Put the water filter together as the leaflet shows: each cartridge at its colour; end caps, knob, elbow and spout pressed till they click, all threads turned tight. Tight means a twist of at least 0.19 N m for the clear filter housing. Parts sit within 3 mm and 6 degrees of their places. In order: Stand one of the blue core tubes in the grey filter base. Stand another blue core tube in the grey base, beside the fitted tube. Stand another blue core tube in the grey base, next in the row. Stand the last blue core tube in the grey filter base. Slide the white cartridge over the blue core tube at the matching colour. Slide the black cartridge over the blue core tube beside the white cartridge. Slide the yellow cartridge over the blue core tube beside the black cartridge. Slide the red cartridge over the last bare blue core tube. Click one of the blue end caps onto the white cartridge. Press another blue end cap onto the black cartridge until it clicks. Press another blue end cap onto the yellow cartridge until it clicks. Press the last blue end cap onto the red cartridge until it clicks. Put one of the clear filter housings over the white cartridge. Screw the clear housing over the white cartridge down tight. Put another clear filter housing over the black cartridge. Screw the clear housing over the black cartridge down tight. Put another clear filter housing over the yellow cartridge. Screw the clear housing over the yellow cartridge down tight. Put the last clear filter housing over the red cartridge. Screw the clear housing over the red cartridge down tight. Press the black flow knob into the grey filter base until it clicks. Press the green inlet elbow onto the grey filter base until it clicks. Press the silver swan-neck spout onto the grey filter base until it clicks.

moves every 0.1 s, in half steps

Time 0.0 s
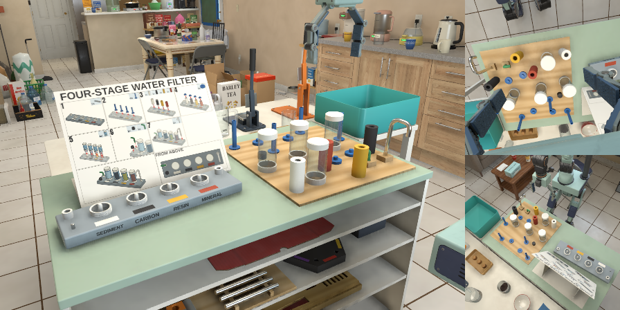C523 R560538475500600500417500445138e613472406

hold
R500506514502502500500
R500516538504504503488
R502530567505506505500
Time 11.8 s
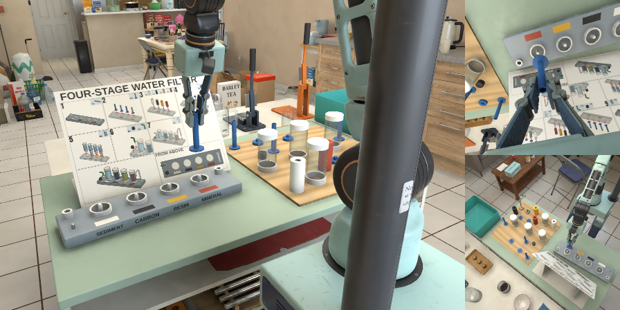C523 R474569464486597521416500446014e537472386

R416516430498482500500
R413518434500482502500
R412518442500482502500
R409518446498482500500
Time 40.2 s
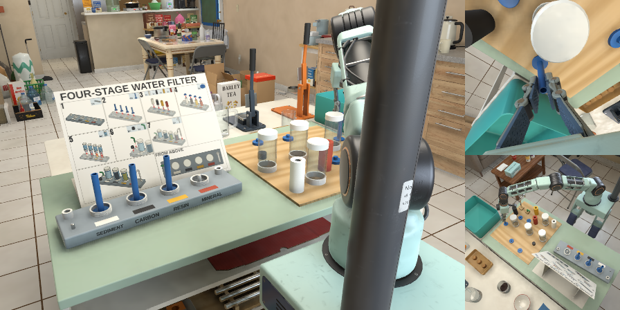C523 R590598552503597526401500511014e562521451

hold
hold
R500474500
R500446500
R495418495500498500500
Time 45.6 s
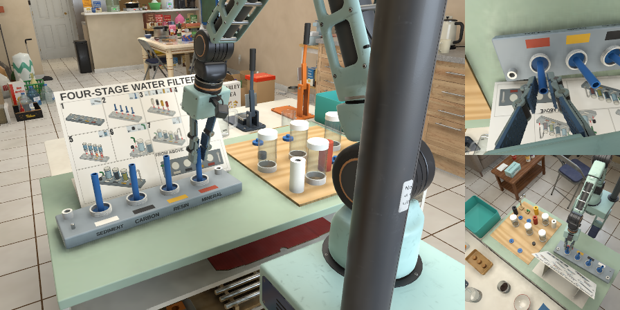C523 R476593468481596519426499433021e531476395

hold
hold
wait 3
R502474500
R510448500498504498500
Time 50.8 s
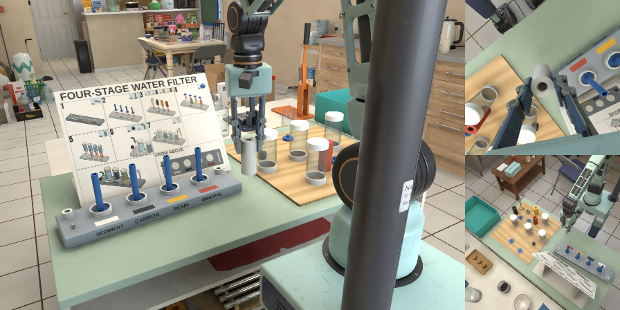C523 R508582456500600500401500484036e541472386

R401466475498476500500
R399466474500474502500
R399468474500474502500
R401470475500476502500
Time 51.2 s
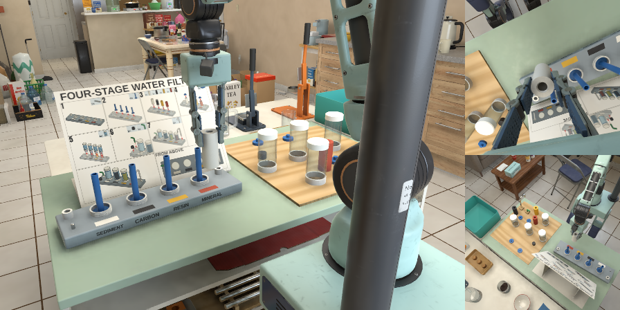C523 R482573450501600500407501463036e535473387

R398472476500476502500
R397472474500474500500
R395474474500474500500
R395476474500474502500
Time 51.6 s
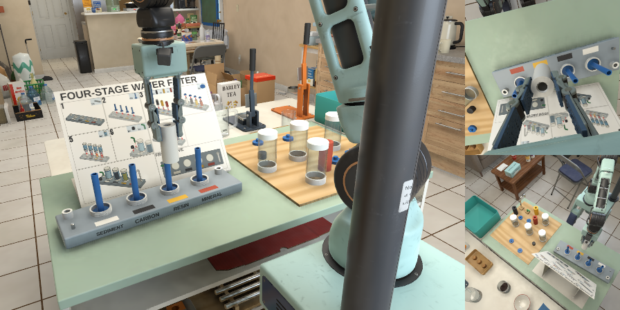C523 R463568445501600500415501448036e525476391

R397478474500474502500e443524514
R395482474500472502500
R395488474500474502500
R402496477500476502500
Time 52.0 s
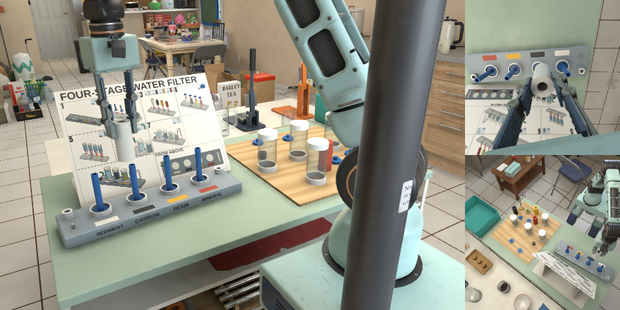C523 R437563439501600500429501430036e512483395

R410504478502478502500
R438518484502484502500
R463526490500490502500
R484518498
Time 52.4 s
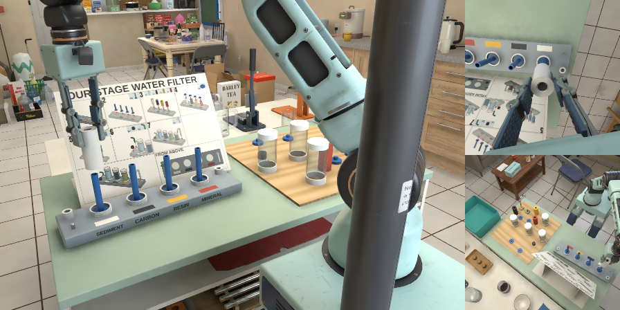C523 R422566435501600500438500421036e501490397

hold
hold
hold
hold
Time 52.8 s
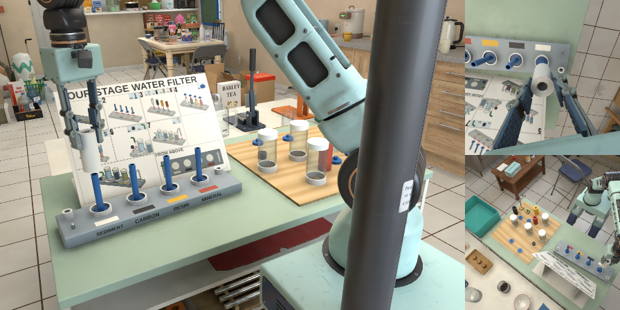C523 R422567435500600500438500421036e501490398

R502510502
R501520504502500500500
R499522504
R500520500
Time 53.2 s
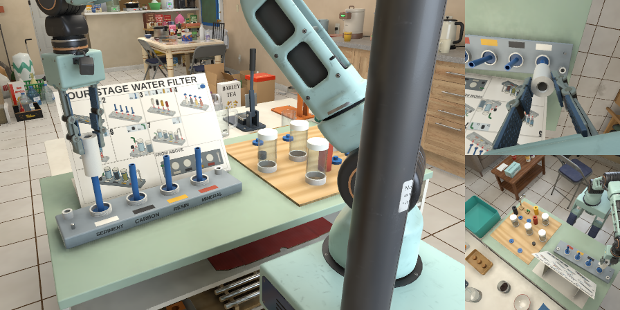C523 R422570435500600501438500421036e501490398

R500528500
R500538500
R500548500
R500554500
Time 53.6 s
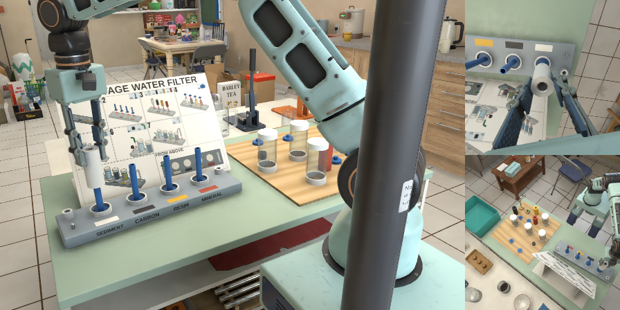C523 R422578435500600501438501421036e500491398

R500554500
R502554500
R502544500
R500532500
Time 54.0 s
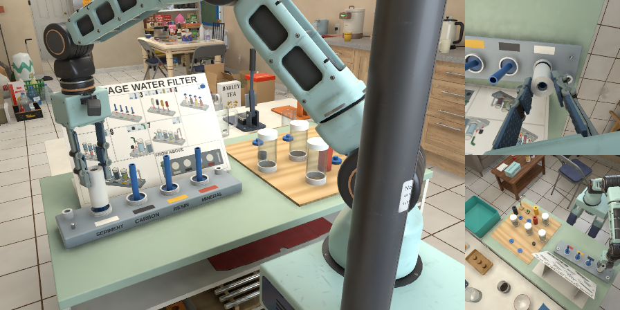C523 R422590435500600501438500421036e498493400

R500524500
R500518500
R500508500
R500502500
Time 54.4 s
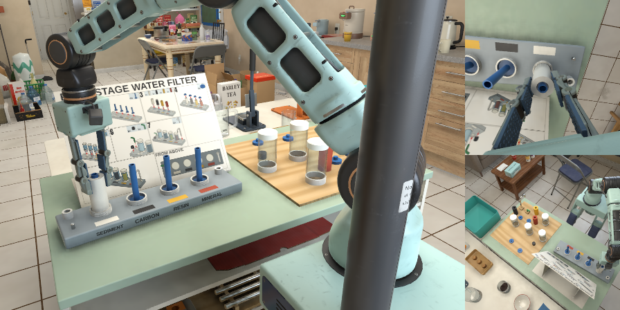C523 R422593436500600501438500421036e497494400

hold
hold
R500502500500500500520
hold
hold
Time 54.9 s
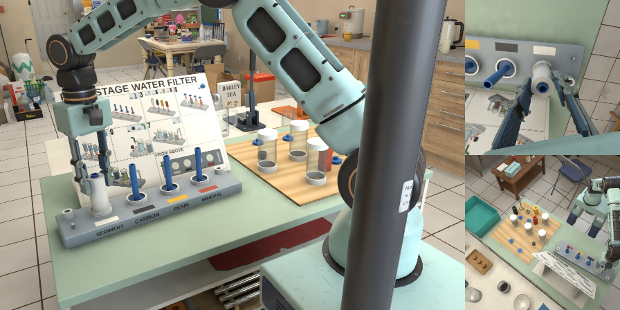C523 R422594436500600501438500421045e497494400

hold
hold
hold
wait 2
R500474500
